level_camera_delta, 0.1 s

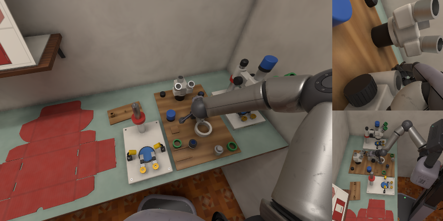R 158 541 398, 35 93 10, -11 -7 99, 81, tips 12 -16 101, 17 100 98, 3 91 105, -10 88 102. Base. Camera 589, 0 81 59, 100 0 0

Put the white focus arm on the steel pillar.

R500500500t500508502i500496501m500497500r500502500 B500500500
